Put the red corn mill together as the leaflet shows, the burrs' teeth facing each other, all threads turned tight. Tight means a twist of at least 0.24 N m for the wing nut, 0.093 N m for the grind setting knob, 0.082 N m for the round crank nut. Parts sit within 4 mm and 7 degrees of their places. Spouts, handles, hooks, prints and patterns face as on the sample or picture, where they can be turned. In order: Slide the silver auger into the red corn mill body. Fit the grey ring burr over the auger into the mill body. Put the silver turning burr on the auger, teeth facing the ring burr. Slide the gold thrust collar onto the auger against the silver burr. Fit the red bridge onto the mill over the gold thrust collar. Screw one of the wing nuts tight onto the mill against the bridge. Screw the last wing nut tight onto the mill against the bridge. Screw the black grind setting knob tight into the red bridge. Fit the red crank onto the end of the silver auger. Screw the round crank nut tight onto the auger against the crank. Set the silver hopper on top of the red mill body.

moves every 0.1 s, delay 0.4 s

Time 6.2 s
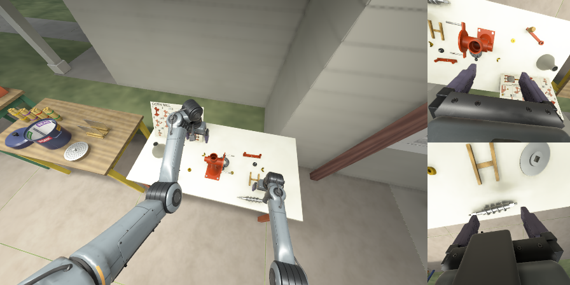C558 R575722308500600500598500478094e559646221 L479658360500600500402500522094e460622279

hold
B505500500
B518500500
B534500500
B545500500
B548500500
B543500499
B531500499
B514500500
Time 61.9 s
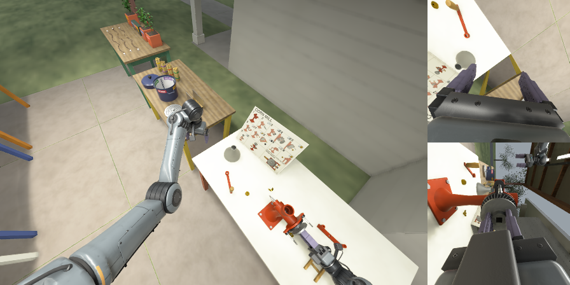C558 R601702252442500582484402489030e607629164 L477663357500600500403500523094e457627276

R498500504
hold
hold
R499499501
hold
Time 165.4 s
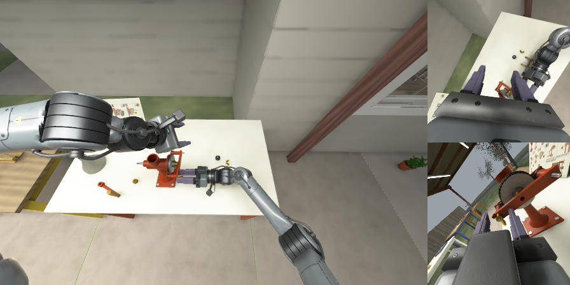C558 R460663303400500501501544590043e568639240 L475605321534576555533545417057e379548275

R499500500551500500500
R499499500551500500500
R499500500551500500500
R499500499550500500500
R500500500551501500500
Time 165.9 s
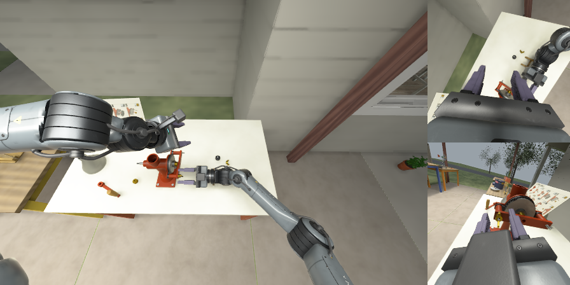C558 R460663303400500501500451587043e574635244 L475605321534576555533545417057e379548275

R501500500551501500500e507487510
R501500500551500499500
R500500500550500499500
R499501500550501500500
R499501500551501500500
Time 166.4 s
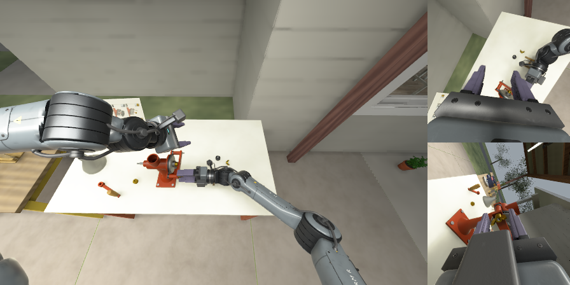C558 R460663303400499500501400508043e578629248 L475605321534576555533545417057e379548275

R500500500551500500500
R500496502552500500500
R499498501551500500500
R499501499546500500500
R499501499538500500500
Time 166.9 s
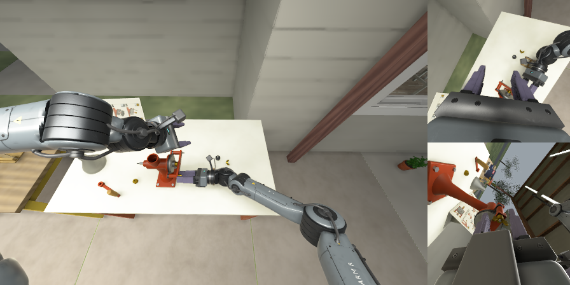C558 R460664302400501501499436423044e579623253 L475606321534576555533545417057e379548275

R499500500525500500500
R499499501511500500500
hold
hold
R499500500500500500460
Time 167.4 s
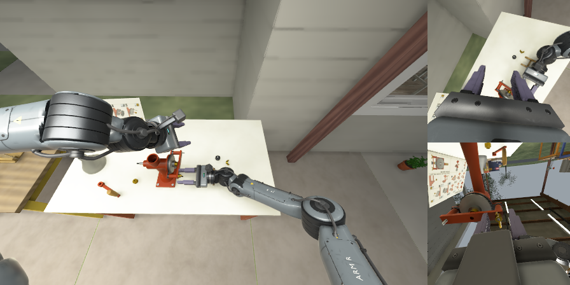C558 R460663303400500501499514401043e578617257 L475605321534576555533545417057e379548275

R499500500500500500460
R499500500500500500460
hold
R499500499499499500468
hold
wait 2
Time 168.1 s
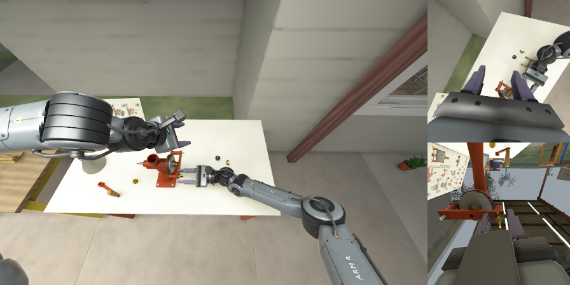C558 R460663303400500501499520402032e578617258 L475605321534576555533545417057e379548275

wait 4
R499500500498500500500
R499500500488500500500
R499500500476499500500
R499500500464499501500
R499500500455499501500
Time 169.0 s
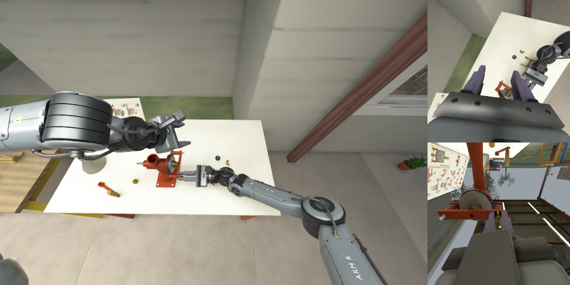C558 R460663303400500501499519402013e578617258 L475605321534576555533545417057e379548275

R499500500451499500500
R499500500450499500500
R499500500450499501500
R499500500451499501500
R499500499458499500500
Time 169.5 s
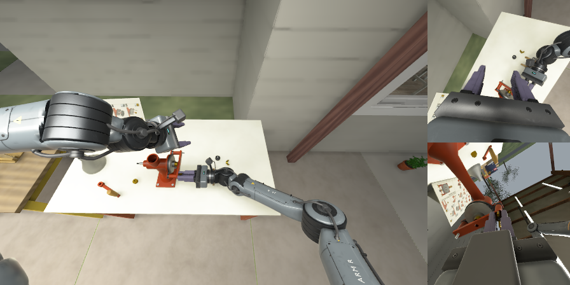C558 R460663303400500501499461408013e579620255 L475605321534576555533545417057e379548275

R499500499467499500500
R499500499481499500500
hold
hold
R499499499491500501500
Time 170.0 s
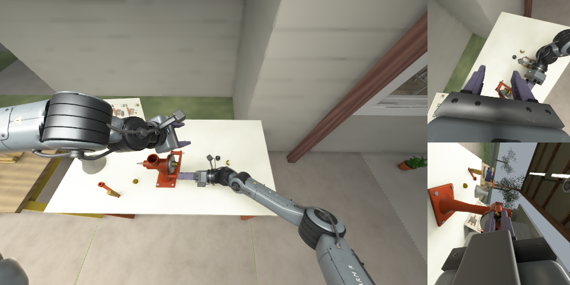C558 R460663303400500501500406467013e579625251 L475605321534576555533545417057e379548275

R499499500482500501500
R499499500475500501500
R499499500470500501500
R499499500471500501500
R499499500477500501500
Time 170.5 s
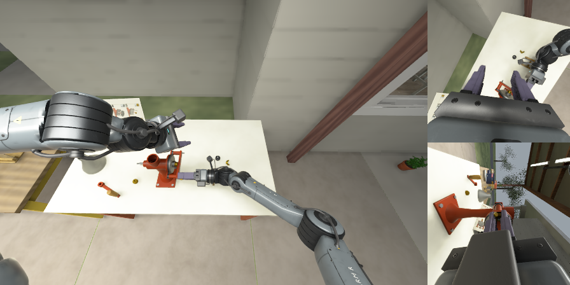C558 R460663303400500501500401485013e579626250 L475605321534576555533545417057e379548275

R499499500486500501500
hold
hold
R499499500498499501533 L500500500500500500503
hold
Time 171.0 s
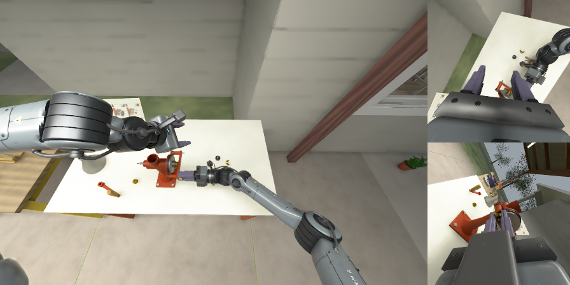C558 R460663303400501501500404527013e578629248 L475605321534576555533545417057e379548275

hold
hold
hold
hold
hold
hold
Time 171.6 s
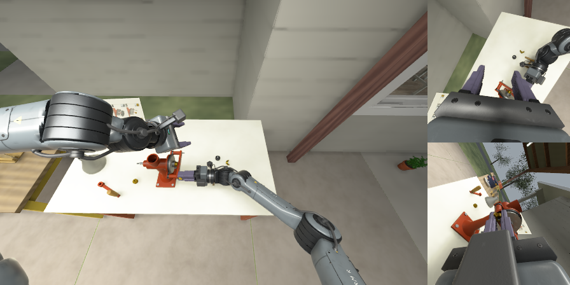C558 R460663303400500501500404529013e577629248 L475605321534576555533545417060e379548275

hold
hold
hold
hold
hold
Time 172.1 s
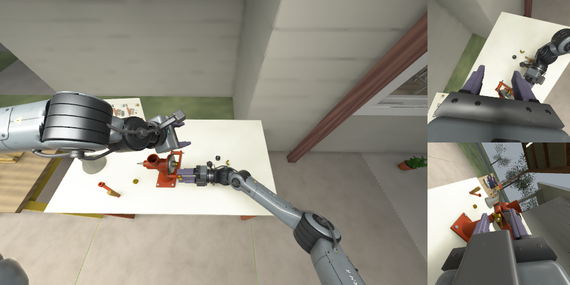C558 R460663303400500500500405530046e577629248 L475605321534576555533545417060e379548275

hold
L500501500
L502505501500500501500
L506511502499501501500e507497505
R502500500 L512521503496502501500e511501510
R504500500501501500500 L516530505495502501500
R510500500 L520539506494503502500
R517500499501500499500 L523543506493504502500
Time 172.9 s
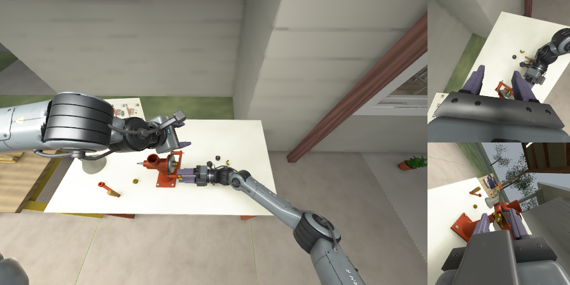C558 R460663303400500500500405530046e577629248 L475606321534576555533545417060e379548276

R523500496501500499500 L524545507493504502500
R526499491 L524546508493504502500e528515520
R524500480 L524547508492504502500
R518500472 L524545508492504502500
R510500467 L524545508493504502500
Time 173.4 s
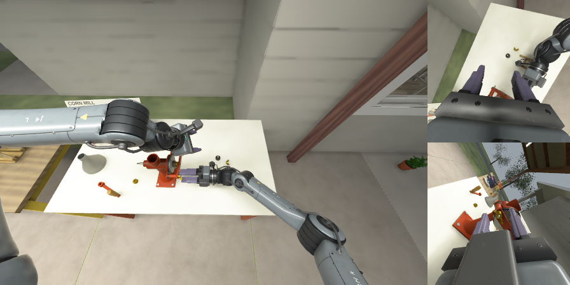C558 R464663303400500501500404529046e581629246 L485624324534583545527537411060e389553285

R503500467e518502483 L524545509493504502500
R500500475 L523545510493503502500
R500500485 L523545511493503502500
R500500493 L523545511493504502500
L523545511493504502500
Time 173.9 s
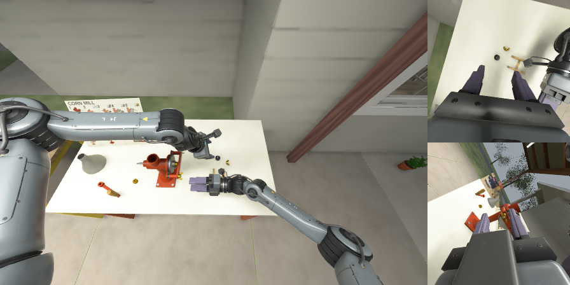C558 R475663291400501501500404528046e594630237 L498649329533589530519525405060e406563295

L524545512493504502500
L523544512493503502500
L521539511494503502500
L517533510495503502500
L512523508497502501500
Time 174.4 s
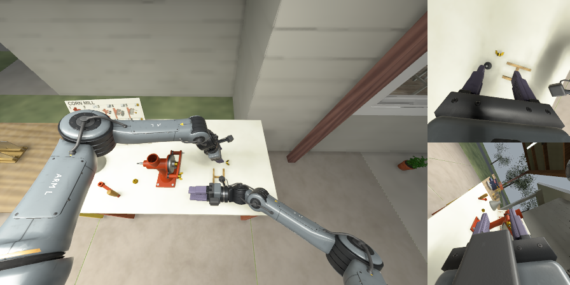C558 R475663283400500501500404529046e598630234 L511675335531594515511512401060e427577300

L507514505
L502506503500500500500
hold
hold
hold
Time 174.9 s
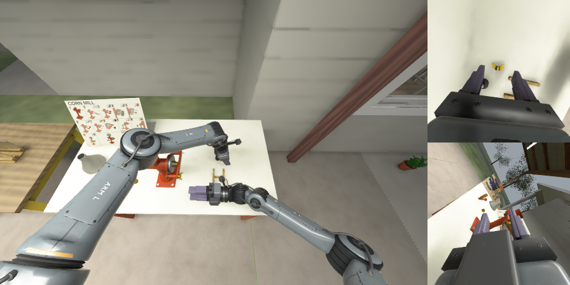C558 R475663283400500501500404529046e598630234 L521694340528596502505501400060e451591297

hold
hold
hold
R500501500
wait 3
L501503500499500500495
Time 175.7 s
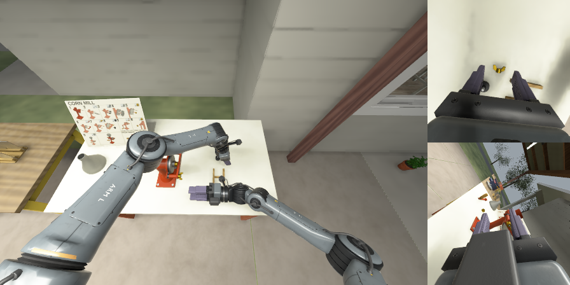C558 R475663283400500501500404529046e598630234 L522696341528596502505501400060e453592296

L502508499499499500500
L504513498
L505517498500499500500
L506520499
L506519500
L505516500
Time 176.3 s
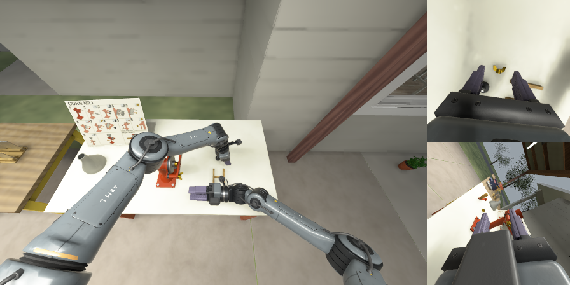C558 R475663283400500501500404529046e598630234 L522697341528596501505500400060e454593295

L503512500
L502507501
L501504501
hold
hold
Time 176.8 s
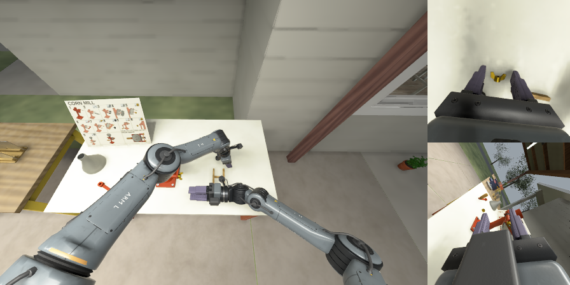C558 R475663283400500501500404529046e598630234 L525707340528596501506500400055e463601290

R504499502502501500479 L500500500500500500460
R509497506503502499500 L500500500500500500460
R516494512505503498500 L500500500500500500460
R522491517508503498500 L501500500500500500460
R529489522510504497500 L501500500500500500464
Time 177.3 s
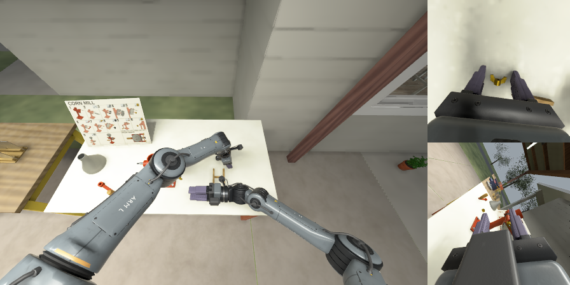C558 R475663283400500501500404528046e598630234 L526709340528596502506500400055e465603289

R534488525512506497500
R536488526512506497500
R535487526512506497500
R536487527512506497500
R536487526512506497500
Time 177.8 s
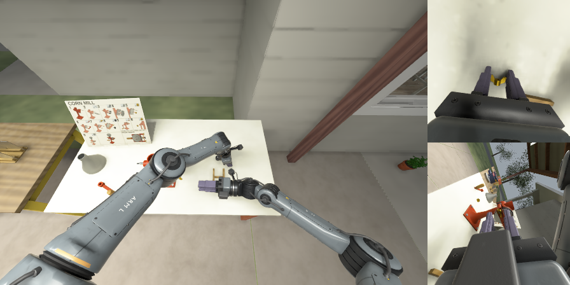C558 R487659292400504508497401514025e604626233 L526709340528596502506500400034e465603289

R535487526512506496500 L500497499
R535486526512506496500 L500493499
R531488523511505497500 L499485500
R526491519509504498500 L498477499
R517494513506503499500 L496467496501502499500
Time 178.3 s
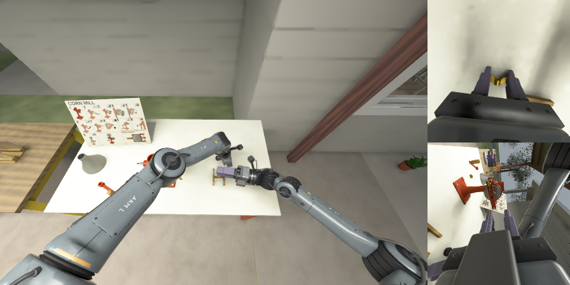C558 R507652307402507521492401492025e613618230 L526709340528596502506500400034e465603289

R510496508504502499500 L494461493503505499500
R505498504 L491458489504506498500
L490458486505507498500
R500500500 L489459484505508498500
L490459484505509497500
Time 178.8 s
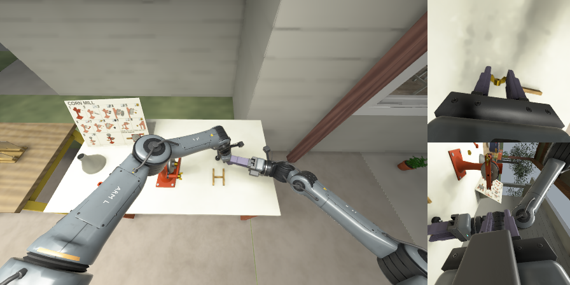C558 R520646317405507529486404476025e618612229 L525697339529596503504502400034e456594295

L490459484506509497500e469469503
L489459484506509498500e471470499
L489459484506509498500e471472497
Re501499501 L489461484505508498500e472476497
L490464485505507498500
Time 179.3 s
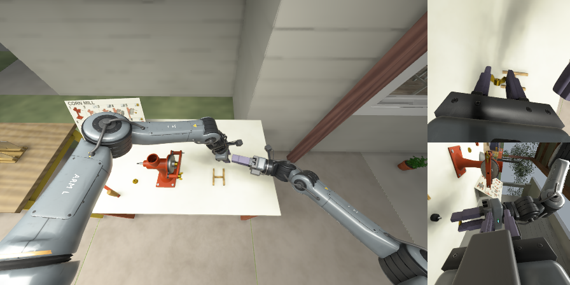C558 R521646318405507530485404475025e619612229 L519674331534594509490513401034e435578300

L493468489505506498500
L494480491503505499500
L496487494501503499500
L499494498
hold
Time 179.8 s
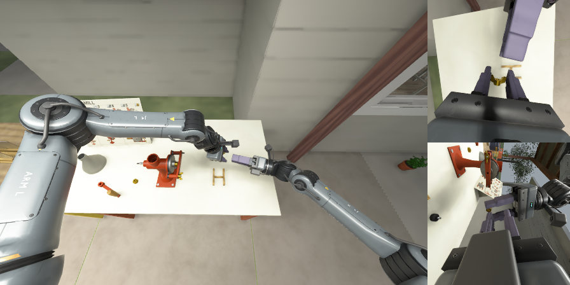C558 R521646318405507530485404475025e619611229 L514652323539591514477525406034e419563299

L501500500
hold
hold
R497500501
R494500502
R490501504
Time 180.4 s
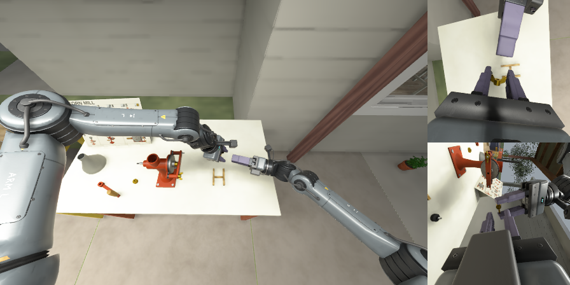C558 R521646318405507530485404476025e619611229 L512647321541590514474527407034e415560297

R487501505
R482501506500501500500
R480502507
R482502506
R485501505
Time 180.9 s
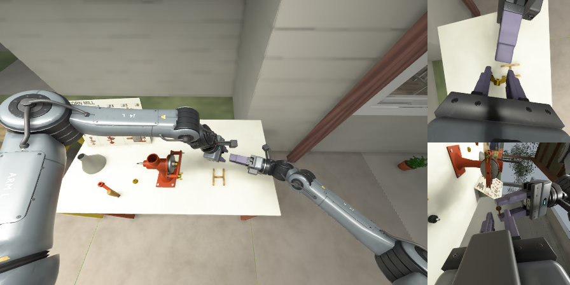C558 R518646319405507530485404476025e617612231 L513647321541590514474527407034e415560297

R489501504
R492500502
R496500501
R498500501
hold
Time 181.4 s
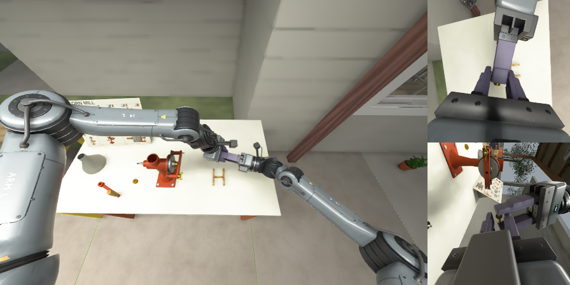C558 R509647322405507531485404476025e612615235 L513647321541590514474527407034e415560297

hold
hold
R500500500500500500475
hold
hold
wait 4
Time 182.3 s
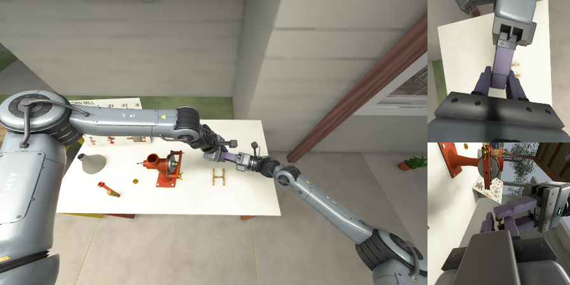C558 R507647323405507531485404476025e610615237 L512647321541590514474527407034e415560297

hold
hold
hold
L500500500501500500523
hold
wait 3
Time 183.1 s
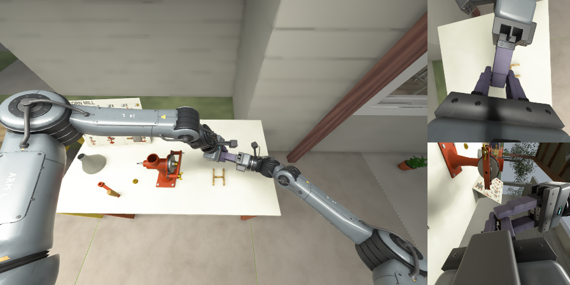C558 R507647323405507531485404476013e610615237 L512647321541590514474527407034e415560297

R500500500
hold
hold
hold
hold
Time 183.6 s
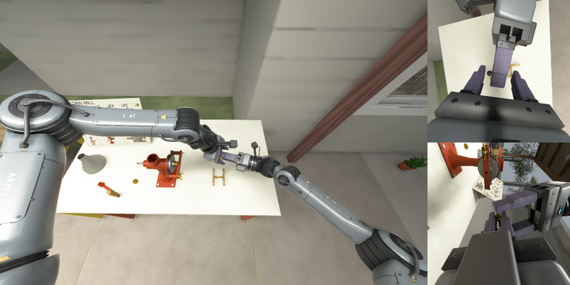C558 R507647323405507531485404476013e610615237 L512647321541590515474527407057e415560297

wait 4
L499498500
L498495500
L495490499
L492483497
R498501501501499500500 L490477496
R496503502502499499500 L489475496
R492507504505498499500 L490478497
R486511506508496500500 L492484497
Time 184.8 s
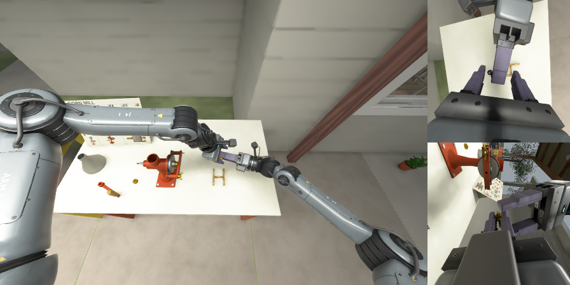C558 R507647323405507531485404476013e610616237 L511644321541590515474528408057e414559297

R481514509511495500500 L495491499
R477516511513494499500
R476516511515494499500
R475515510515493499500
R475514508515493499500
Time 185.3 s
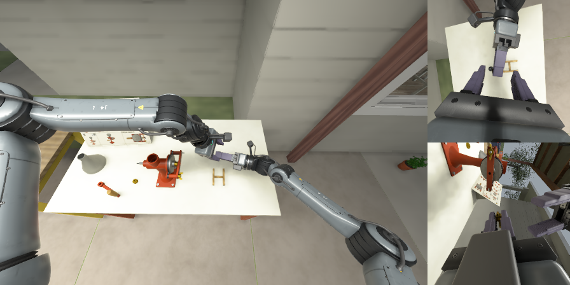C558 R502651325404505526486407466013e606617240 L506633319541590515474528408057e407553294

R475511508515493499500
R475510507515493499500
R475508506515494499500
R475506504514494499500
R475505503512495499500
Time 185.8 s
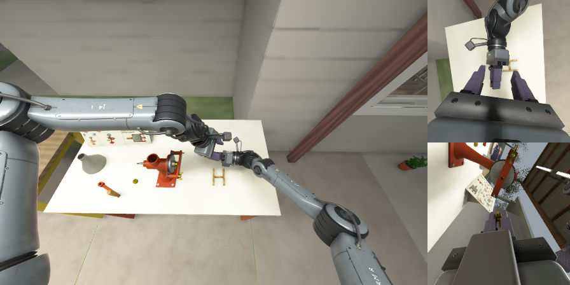C558 R489659330401500514491421440013e588619252 L506632319541590515474527408057e407552293

R475503502509496500500
R478501501506497500500
R483501501504498500500
R489500501
R494500500
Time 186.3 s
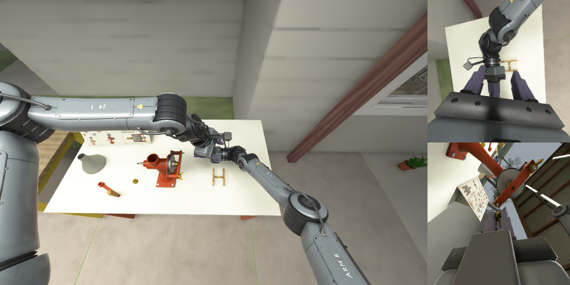C558 R475663332400500503498439421013e566618260 L506632319541590515474527408057e407552293

R498501500
hold
hold
hold
hold
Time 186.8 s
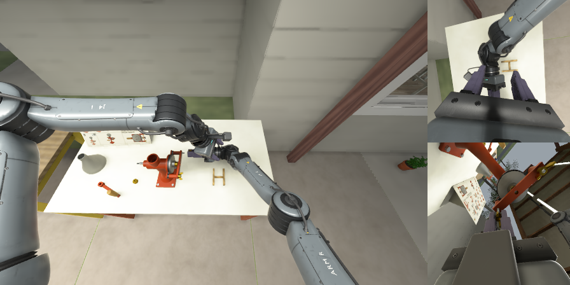C558 R468663333400499500500443418013e555618261 L506632319541590515474527408057e407552293

R498500500
R495500500500500499500
R492500500
R491499501
R491500501
R491500500
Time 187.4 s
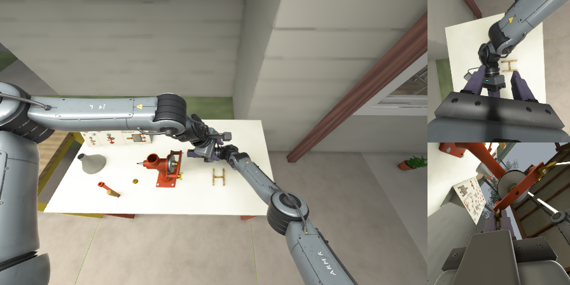C558 R467663333400500500500443418013e554618261 L506632319541590515474527408057e407552293

R493500500
R494500500
R496500500
R497500500
hold
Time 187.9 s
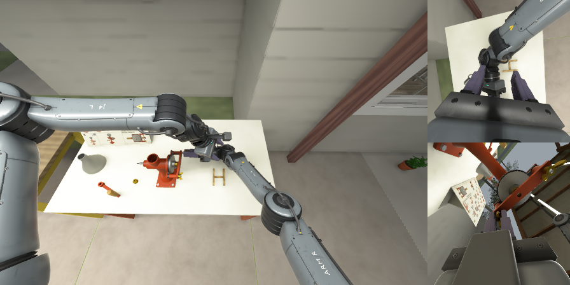C558 R463663333400500500500443418013e549617261 L506632319541590515474527408057e407552293

hold
hold
R498500500487500500500
R498500500472500500500
R498500500460500500500
R498500500452500500500
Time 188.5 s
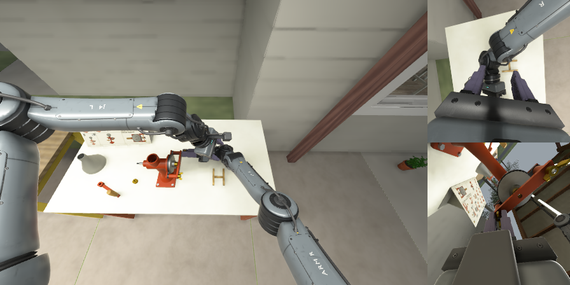C558 R461663333400500500500443418013e547617261 L506632319541590515474527408057e407552293

R498500500448500500500
R499500500447500500500e495498500
R499500500448500500500e500500500
R499500500448500500500e500500500
R499500500448499500500e500500500
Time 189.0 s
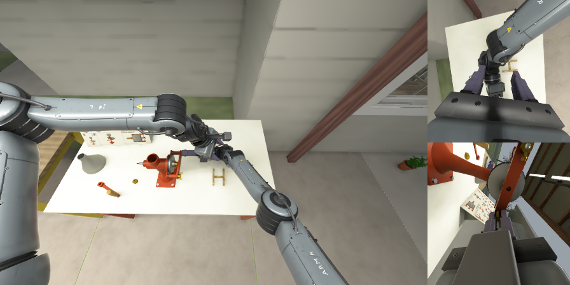C558 R461663333400500500500408460013e545616261 L506632319541590515474527408057e407552293

R499500500448499500500e499500500
R499500500448499500500e499499500
R499500500448499500500e499499500
R499500500448499500500e499500500
R499500500448499500500e499499501
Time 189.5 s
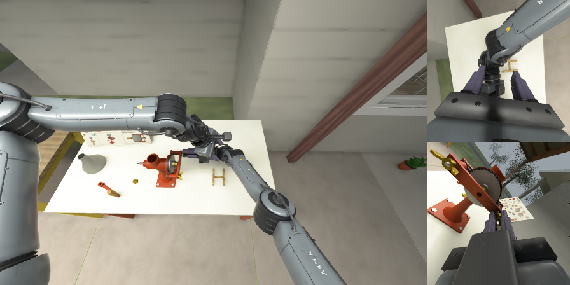C558 R461663333400500501501416554013e544616261 L506633319541590515474527408057e407553293

R499500500448499500500e498498501
R499500500448499500500e498499500
R499500500448499500500e498498500
R499500500448499500500e497498501
R499500500448499500500e498498501
